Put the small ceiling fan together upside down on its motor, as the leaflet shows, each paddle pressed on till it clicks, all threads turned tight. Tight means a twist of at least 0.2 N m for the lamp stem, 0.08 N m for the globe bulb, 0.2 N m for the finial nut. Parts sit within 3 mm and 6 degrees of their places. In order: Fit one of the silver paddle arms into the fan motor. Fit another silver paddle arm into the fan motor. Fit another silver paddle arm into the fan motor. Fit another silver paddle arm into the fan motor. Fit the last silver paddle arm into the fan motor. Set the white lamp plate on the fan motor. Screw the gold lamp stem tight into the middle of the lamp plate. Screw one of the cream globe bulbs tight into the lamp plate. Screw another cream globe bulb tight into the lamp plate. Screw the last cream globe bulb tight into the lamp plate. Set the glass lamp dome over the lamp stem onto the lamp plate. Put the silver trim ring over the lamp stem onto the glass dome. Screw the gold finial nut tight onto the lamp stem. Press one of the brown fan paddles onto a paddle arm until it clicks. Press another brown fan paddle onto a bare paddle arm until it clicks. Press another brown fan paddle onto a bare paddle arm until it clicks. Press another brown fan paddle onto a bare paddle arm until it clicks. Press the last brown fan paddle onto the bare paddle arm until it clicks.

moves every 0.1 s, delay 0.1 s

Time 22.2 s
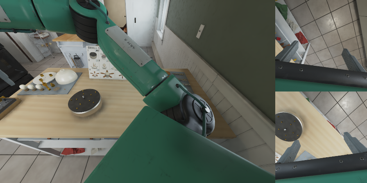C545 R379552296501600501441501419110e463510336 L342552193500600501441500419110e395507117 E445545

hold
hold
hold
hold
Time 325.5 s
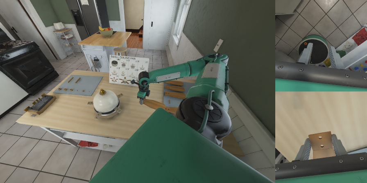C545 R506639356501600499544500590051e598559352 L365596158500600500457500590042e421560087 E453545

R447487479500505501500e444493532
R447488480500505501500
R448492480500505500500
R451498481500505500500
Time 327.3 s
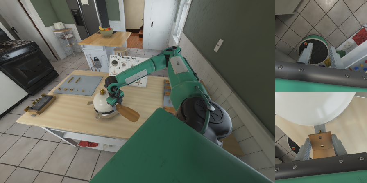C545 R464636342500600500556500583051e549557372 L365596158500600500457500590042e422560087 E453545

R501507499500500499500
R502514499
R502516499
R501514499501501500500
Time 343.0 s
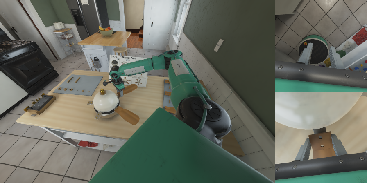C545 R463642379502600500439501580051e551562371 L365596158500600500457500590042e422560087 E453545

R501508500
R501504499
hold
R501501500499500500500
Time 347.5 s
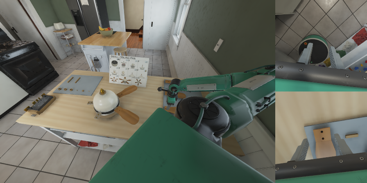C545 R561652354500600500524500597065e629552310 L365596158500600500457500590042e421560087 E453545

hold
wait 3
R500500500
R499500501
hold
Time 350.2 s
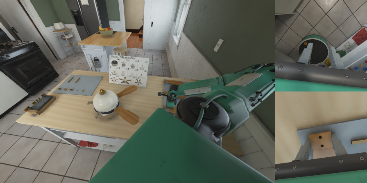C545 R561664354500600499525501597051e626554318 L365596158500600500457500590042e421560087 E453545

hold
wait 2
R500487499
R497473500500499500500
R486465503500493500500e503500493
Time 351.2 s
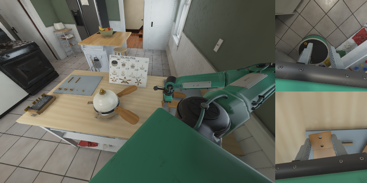C545 R550647358500600500506500600051e625554320 L365596158500600500457500590042e421560087 E453545

R442478514500474500500e464508549
R443478514500474500500
R443477513500474500500
R442477513500473501500
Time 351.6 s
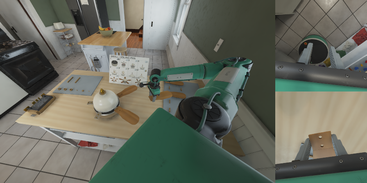C545 R525637364501600500467501594051e610558340 L365596158500600500457500590042e421560087 E453545

R443477513500474501500
R444477513500474500500
R443477513500474500500
R444477513501474500500e447493527 Le500499500
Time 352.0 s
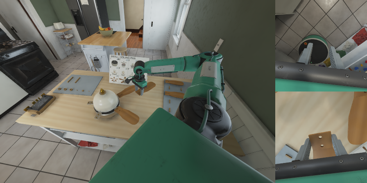C545 R499627371501600499432501573051e590558358 L365596158500600500457500590042e421560087 E453545

R445477513501474501500e447492522
R443477514501474501500e445491519
R444478513500474500500e442493516
R443480513500474500500e441493512
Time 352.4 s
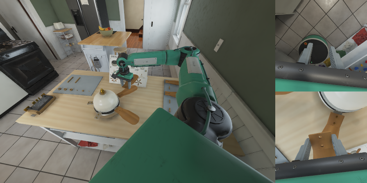C545 R474618377501600500409501540051e566555368 L365596158500600500457500590042e422560087 E453545

R442485514501473501500e441493508
R442491515501473501500
R443498514501473501500
R448514513501475501500
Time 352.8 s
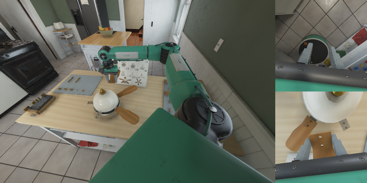C545 R448611384501600499400501500051e540552373 L365595158500600500457500590042e422560087 E453545

R456530511501479500500
R471542508501486500500
R485547505501492501500
R496541503
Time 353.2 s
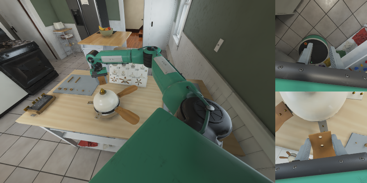C545 R429622389502600499405501469051e519558371 L365596158500600500457500590042e423560087 E453545

R501531502
R502516501
R502505500
hold
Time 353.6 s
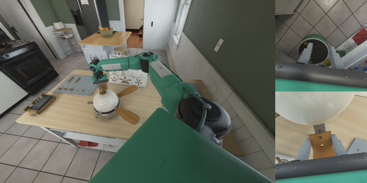C545 R427636390500600500406500466051e516564370 L365595158500600500457500590042e422560086 E453545

hold
hold
hold
R503499500
R503499500
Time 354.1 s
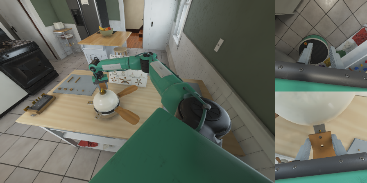C545 R427636390500600500406500467051e516564370 L365595158500600500457500590042e422560086 E453545

hold
hold
R502506500
R502513500
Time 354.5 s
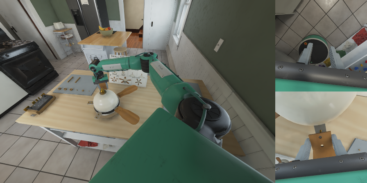C545 R427637390500600500406500467051e517565370 L365595158500600500457500590042e422560087 E453545

R502515500
R501513500
R501511499
R501508499
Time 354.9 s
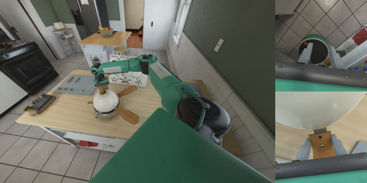C545 R427643390501600500406500467051e516567370 L365595158500600500457500590042e422560086 E453545

R502506500
hold
hold
R502504500e498500499
R502507500e498501499
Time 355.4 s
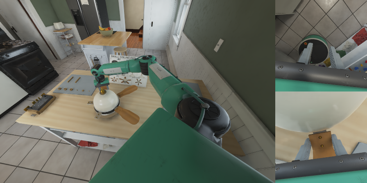C545 R427645390500600500406500467051e516568370 L365596158500600500457500590042e422560087 E453545

R502510500e497503499
R502512500
R502513501
R502512501
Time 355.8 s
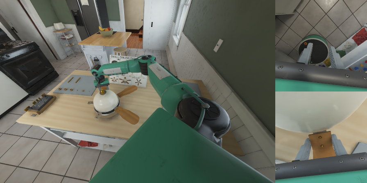C545 R427645390500600500406500467051e515568371 L365596158500600500457500590042e422560088 E453545

R502508501
R502504501
R502500501
R502496501
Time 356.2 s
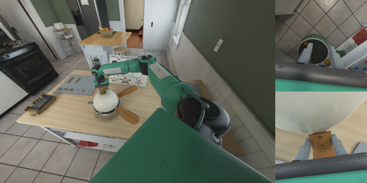C545 R427645390500600500406500467051e515568370 L365596158500600500457500590042e422560087 E453545

R502495501
hold
hold
R502495501500500500514
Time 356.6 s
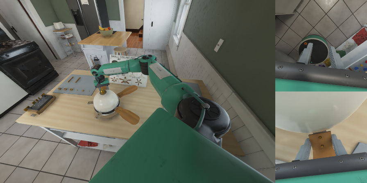C545 R427645389500600500406500467051e516568370 L365596158500600500457500590042e423560086 E453545

hold
R502496500
hold
R501494500
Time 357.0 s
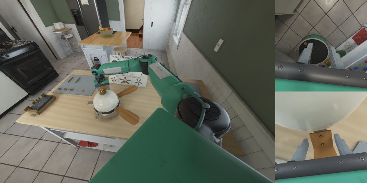C545 R427644390500600500406500467065e516567370 L365596158500600500457500590042e422560087 E453545

R501482500
R505467500500502500500
R511454500500504500500
R521452501500508500500
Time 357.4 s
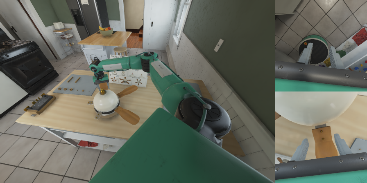C545 R429631390500600500405501469065e520561371 L365596158500600500457500590042e423560086 E453545

R534457503500513500500
R547472504499519500500
R556493505499523500500
R560507506499525500500
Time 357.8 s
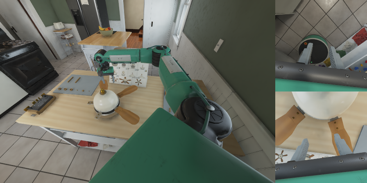C545 R444619391500600500400500491065e533556373 L365596158500600500457500590042e423560087 E453545

R562512506500526500500e555502497
R561513505500526500500e554501493
R561513505499525500500e553502490
R562512505499525500500
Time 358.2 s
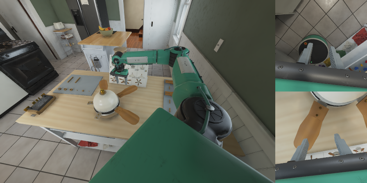C545 R470624393500600500404500530065e557557370 L365596158500600500457500590042e422560086 E453545

R562512505500525499500
R560512505500525499500
R560513505500525500500
R560513505500525500500
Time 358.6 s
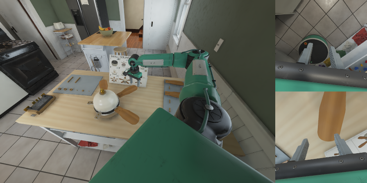C545 R497629395500600500423500564065e580558363 L365595158500600500457500590042e422560087 E453545

R560514505500525500500
R559515504500525500500
R559516504499524500500
R559516505499524500500
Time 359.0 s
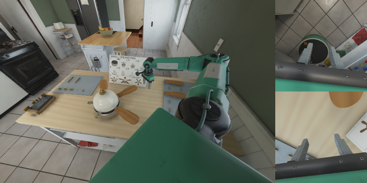C545 R523636397500600500452500588065e598558351 L365595158500600500457500590042e421560087 E453545

R559517505500525500500
R558518504500524499500
R559518505500524499500e522498476 Le500500501
R556516504501524500500
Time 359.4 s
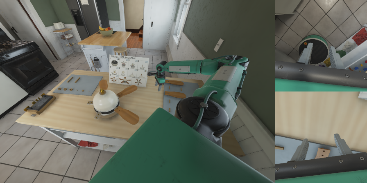C545 R552645399500600499492501600065e612556338 L365595158500600500457500590042e421560087 E453545

R553515504501522500500
R544512503500518500500
R534510502500514500500
R521506501500509500500
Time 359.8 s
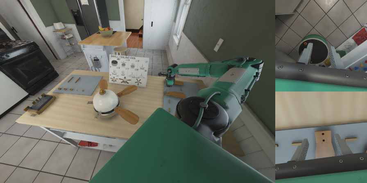C545 R570650400500600499519501598065e617555332 L365595158500600500457500590042e421560087 E453545

hold
hold
R500499499
hold
hold
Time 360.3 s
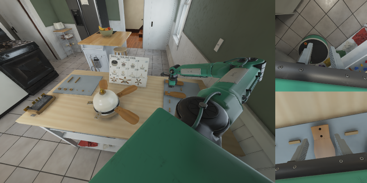C545 R573652400500600499524501597065e618555331 L365595158500600500457500590042e421560087 E453545

hold
R499499499
R498499499
R499499499
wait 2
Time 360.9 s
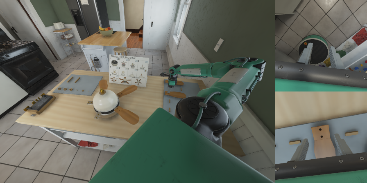C545 R573652400500600499524501597065e618555331 L365595158500600500457500590042e421560087 E453545

R500507499
R500515499
R500520499
R500521499
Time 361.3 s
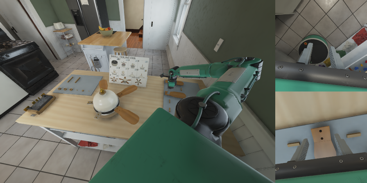C545 R573656400500600499524501597065e617555332 L365595158500600500457500590042e421560087 E453545

R500519499501500499500
R500514499
R500507499500500500500
hold
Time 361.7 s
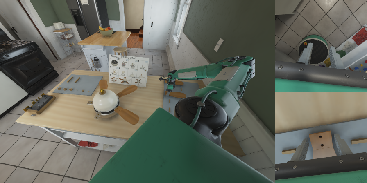C545 R573664400501600500524500597065e614556336 L365595158500600500457500590042e421560087 E453545

hold
R500499499500500500460
R500499499500500500460
R500499500500500500460
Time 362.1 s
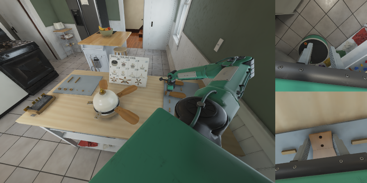C545 R573664400501600499524500597051e614556336 L365595158500600500457500590042e421560087 E453545

R501499500500500500490
R501499499500500500490
R500499499500500500490
R500499499
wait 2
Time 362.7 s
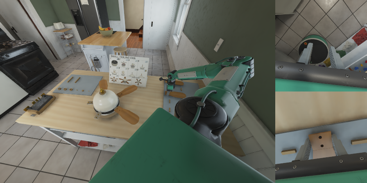C545 R573664400501600499524501597051e614556336 L365595158500600500457500590042e421560087 E453545

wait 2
R500487499e507501493
R498474498501501500500e511500487
R488465492501504500500e511499486
R475463485500508500500
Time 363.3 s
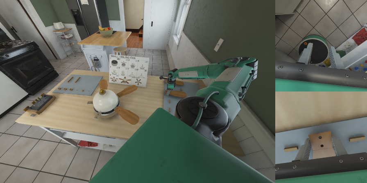C545 R573659400501600500525500597051e616556333 L365595158500600500457500590042e421560087 E453545

R462468480499512500500
R452476475499515500500
R448480473500517500500
R448481473500517500500
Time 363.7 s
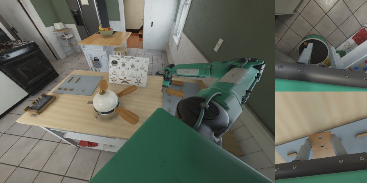C545 R557645392501600500541500591051e617555332 L365595158500600500457500590042e421560087 E453545

R448481473500517501500
R448480472500517501500
R449480473499516500500
R448480473499516500500
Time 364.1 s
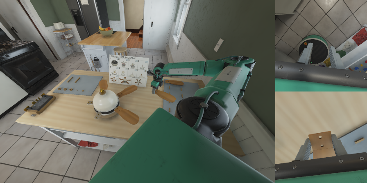C545 R534637381500600500563499578051e612556338 L365595158500600500457500590042e421560087 E453545

R449481473500517500500
R449480472500517500500
R449480472499517501500e463500529 Le500500499
R449480473499517501500e458498530
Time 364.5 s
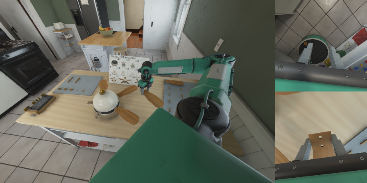C545 R508628368501600500582499557051e596558353 L365595158500600500457500590042e421560087 E453545

R449480473500516500500e454497529
R449480472500516500500e449497527
R450480473500516500500e447495523
R449481472499517500500e442493521
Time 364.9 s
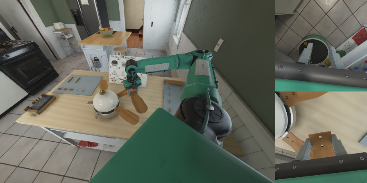C545 R488620358501600500593499537051e580557363 L365596158500600500457500590042e421560087 E453545

R449481473500517501500e441494517 Le500499500
R449482473500517501500e440493513
R448486472499517500500
R447491472500517500500
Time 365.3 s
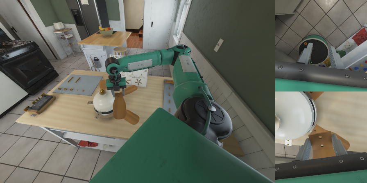C545 R465612347501600500599499512051e555554371 L365595158500600500457500590042e422560087 E453545

R446496471500518501500
R449503472500517501500
R457519476500514501500
R467534482500511501500e460514494
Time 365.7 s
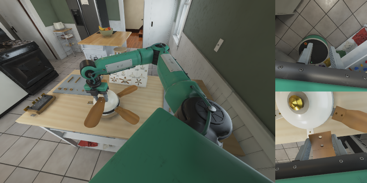C545 R441611335501600500599499486051e526553372 L365595158500600500457500590042e422560087 E453545

R479544489499508501500
R488547494500505501500
R495539498500502501500
R498528499500501501500
